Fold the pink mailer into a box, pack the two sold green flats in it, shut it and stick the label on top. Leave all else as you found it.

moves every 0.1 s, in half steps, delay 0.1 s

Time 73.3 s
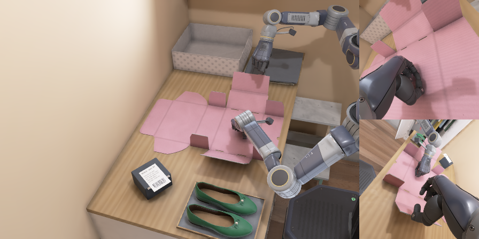C543 R572755591500600500456500410014t517527606i518568608m506544574r490541566l478539559e654716630 L542800538500600502499502400000t518460604i520450605m507455563r489457556l478458551e560754437

R544524421500494500500
R537538423500494500500
R529550431500494500500e497518499
R518564443e496522499
R507574455e491528499
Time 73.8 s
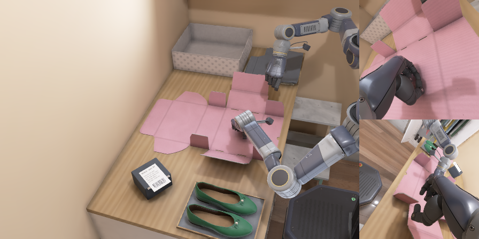C543 R583766569500600501461501408014t517527606i518568608m506544574r490541566l478539559e657720630 L542800538500600502499502400000t518460604i520450605m507455563r489457556l478458551e560754437

R503566473
R501552491
R500546500
R498542501t500504500i500496500
R497526497t500505500i500495500
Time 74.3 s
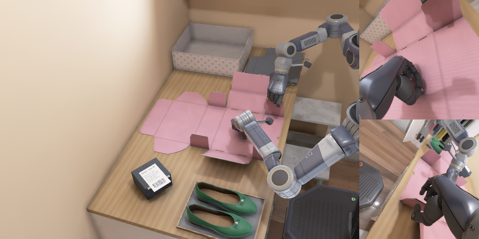C543 R584780564500600500461500408014t517527606i518568608m506544574r490541566l478539559e656727629 L542800538500600502499502400000t518460604i520450605m507455563r489457556l478458551e560754437

R497508492t500503500i500498500
R498500494t500502499i500498499r500500499
Rt501506497i501495497m500500497r500500497l501500498
Rt500499500i500499500m500500501r500499500l501500500
Rt500501500i500497500m499500500r500499500l501500499
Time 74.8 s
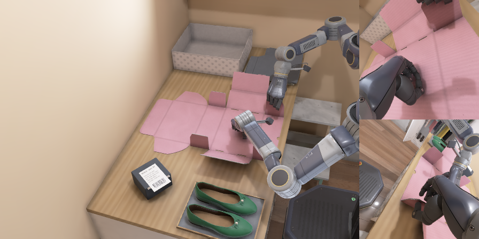C543 R583784563500600500461500408006t518532606i518563607m507543573r490541565l478539559e655729629 L542800538500600502499502400000t518460604i520450605m507455563r489457556l478458551e560754437

Rt500504499i501494499m500500498r500500498l500500498
Rt501510496i502489496r500500497
Rt501510496i502490496m500500497r500500497l501500497
R499500498t501509496i501493497m500500497r500500497l501501498
Rt501508497i501495499m500500497l501501498
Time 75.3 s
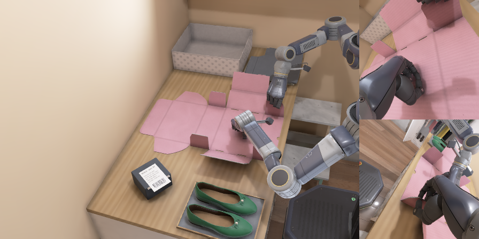C543 R583783563500600500461500408000t518538604i520553604m506544570r490540562l479539556e655728629 L542800538500600502499502400000t518460604i520450605m507455563r489457556l478458551e560754437

R497498499i501494498m500500497r500500497l500500498
R492496501t501508496i501493497m500500497r500501497l500500498e492494501
R486492503t501509495i501492496m500500497l500500498e488488502
R481490507m500500497r500501498l500501498
R477488508
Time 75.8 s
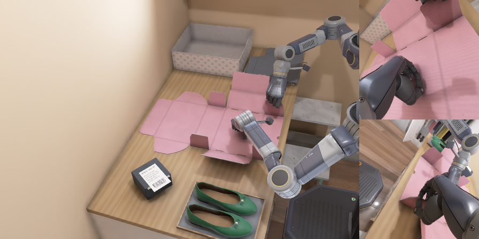C543 R582782563500600500461500408000t518539605i519553605m506544565r490541558l479540553e654727629 L542800538500600502499502400000t518460604i520450605m507455563r489457556l478458551e560754437

R472486510t501510495i501491496m500501498r500501498
R464486513
R457486517500500500500l500501499
R454492518
R448496520i500491494r499502499e465494496
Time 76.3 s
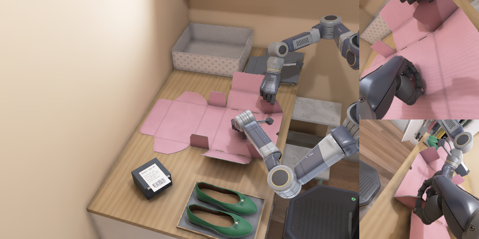C543 R574778566500600500462500408000t519539605i521553606m506545563r490542556l478541551e646726629 L542800538500600502499502400000t518460604i520450605m507455563r489457556l478458551e560754437

R444504522501500504500e464496494
R442510522503500509500
R444518522507500514500
R448524520510500522500
R453530518511500526500
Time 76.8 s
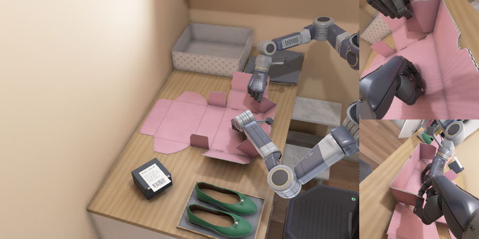C543 R561779571495600502462500408000t519539605i520553606m506545563r489543556l478542551e640727627 L542800538500600502499502400000t518460604i520450605m507455563r489457556l478458551e560754437

R461532516511500526500e506518498
R469530513511500524500
R474530509509500518500
R489514504502500506500
R511486494496500489500
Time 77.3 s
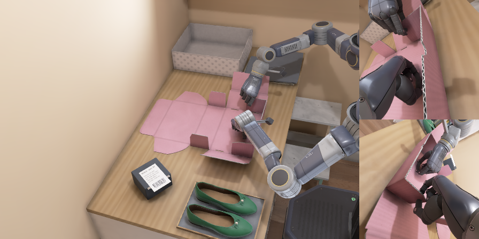C543 R550787575474596511462500407000t518539605i520553606m506545563r489543556l478542551e640732626 L542800538500600502499502400000t518460604i520450605m507455563r489457556l478458551e560754437

R528468488492502477500
R537466485489500474500
R539472484489500474500e495474504
R539478484489500474500
R531486487492500477500t500505497i500495497
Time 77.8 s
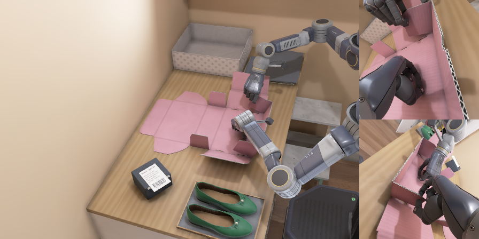C543 R558781572490599504462500408000t518539606i520553606m506545563r489543556l478542551e640728627 L542800538500600502499502400000t518460604i520450605m507455563r489457556l478458551e560754437

R515494495t500500499i500499500
Rt500498500i500501500
Rt500497500i500503500
Rt500496501i500505500
Rt500493501i500510500m500499503r500499502l500499501
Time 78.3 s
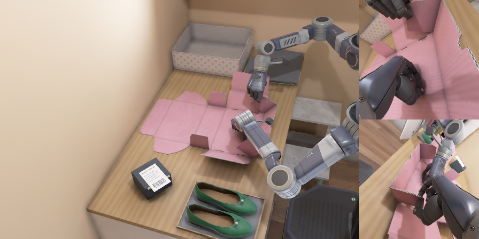C543 R562779571500600500462500408000t518536606i520555606m506545563r489543556l478542551e639726627 L542800538500600502499502400000t518460604i520450605m507455563r489457556l478458551e560754437

Rt499491501i498511501m500499506r501496504l500500503
Rt499493501i498509501m500500507r500499505l500499504
Rt499496500i498505501m500500506r500499503l501498506
Rm500500506r500501505
R500482500l501499502
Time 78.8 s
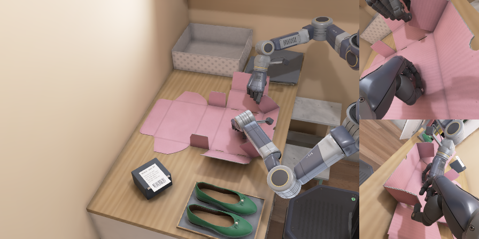C543 R562779571500600500462500408013t517527607i518567608m506544570r490541561l478540556e639726627 L542800538500600502499502400000t518460604i520450605m507455563r489457556l478458551e560754437

R501450502l500500502
R480440509r500500502e487470500
R438458524501500502500e454476489
R408476534l501500501e433486479
R401486537501500504500r500499501e427492473
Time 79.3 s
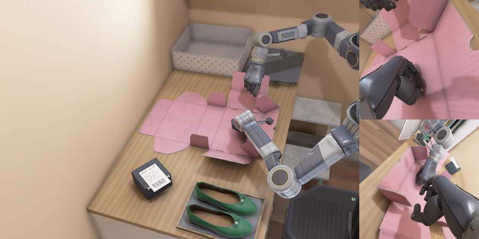C543 R554768575499600501462500408014t517527607i518567608m506544574r490541565l478539559e631721625 L542800538500600502499502400000t518460604i520450605m507455563r489457556l478458551e560754437

R403490536503500508500e427494468
R403494538503500509500e428492464
R404498540503500509500
R404504540505500509500
R407520537506502511500
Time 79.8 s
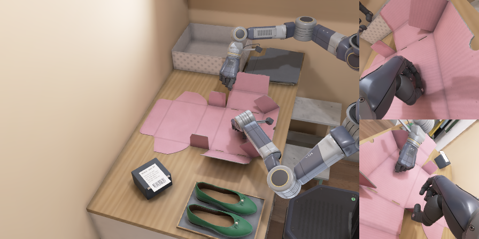C543 R530766584494600502462500407014t517527607i518567608m506544574r490540566l479539559e615720617 L542800538500600502499502400000t518460604i520450605m507455563r489457556l478458551e560754437

R416542534503502509500
R442542527503500508500
R475524513
hold
R501500502
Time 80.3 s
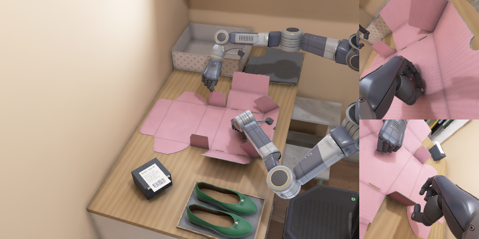C543 R511773591487599505462499407014t517527607i518567608m506544574r490540566l479539559e600722603 L542800538500600502499502400000t518460604i520450605m507455563r489457556l478458551e560754437

hold
hold
R500520500
R500540500e498512494
R502548499
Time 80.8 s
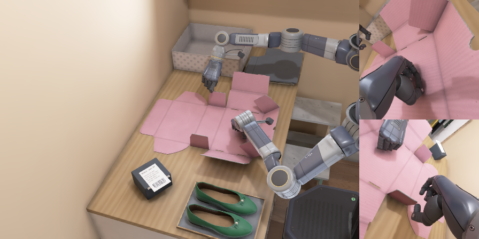C543 R512777592487599505462500408014t517527607i518567608m506544574r490540566l479539559e600724603 L542800538500600502499502400000t518460604i520450605m507455563r489457556l478458551e560754437

R502544499t500504500i500496500
R500528494t500502499i500498499
R496508489t500506498i500495498m500500498r500500498l500500498
R497500491t500501500i500499500m500500501r500500501l500499500
R499500496t500503499i500496499m500500499r500500499l500500499
